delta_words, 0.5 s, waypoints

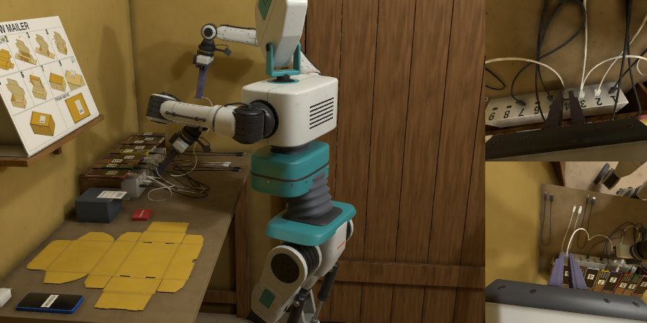R -183 414 2182, -20 98 3, -12 0 -99, 11. L -326 653 1929, -65 76 8, -12 0 -99, 15. Base. Camera 703, 0 31 95, 100 2 0

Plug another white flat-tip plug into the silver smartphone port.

R down 1 close 11 L left 15 away 2 tipleft 1 close 15 B500500500
